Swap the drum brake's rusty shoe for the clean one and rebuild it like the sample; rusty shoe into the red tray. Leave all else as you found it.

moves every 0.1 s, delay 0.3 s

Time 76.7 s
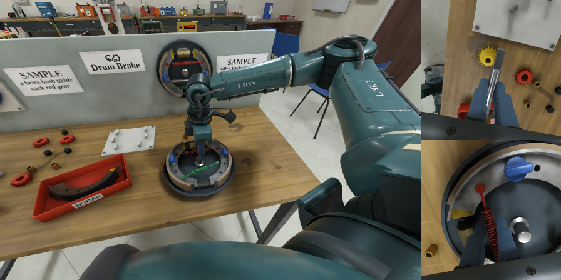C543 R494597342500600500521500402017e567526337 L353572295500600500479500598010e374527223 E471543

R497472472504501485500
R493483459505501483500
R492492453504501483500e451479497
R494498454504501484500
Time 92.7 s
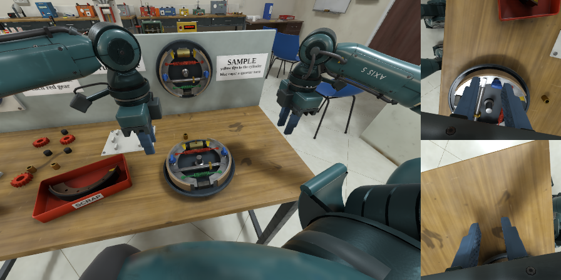C543 R556576345500600499519499402030e615538303 L464569321500600501480500598031e408519270 E471543

hold
hold
hold
hold
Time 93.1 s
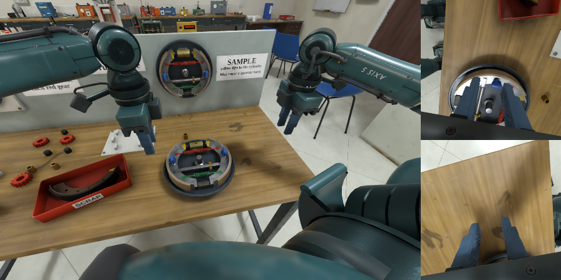C543 R556576345500600499519499402030e615538303 L464569321500600501480500598031e408519270 E471543

done
